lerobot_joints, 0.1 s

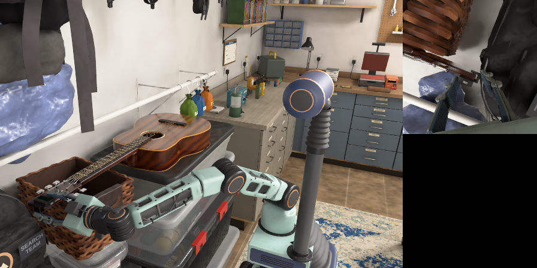R joints -68 56 -14 47 -76 61 62, 610 570 1056, 99 -7 -13, -2 80 -60, 57. Torso joints 178. Camera -148 1193 1622, 37 -86 -35, -91 -41 3
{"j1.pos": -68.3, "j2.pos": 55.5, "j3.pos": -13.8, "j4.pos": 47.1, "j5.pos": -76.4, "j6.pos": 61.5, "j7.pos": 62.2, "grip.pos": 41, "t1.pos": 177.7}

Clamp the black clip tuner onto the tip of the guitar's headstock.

{"j1.pos": -67.8, "j2.pos": 55.7, "j3.pos": -13.8, "j4.pos": 46.8, "j5.pos": -76.4, "j6.pos": 61.0, "j7.pos": 62.0, "grip.pos": 33, "t1.pos": 177.7}
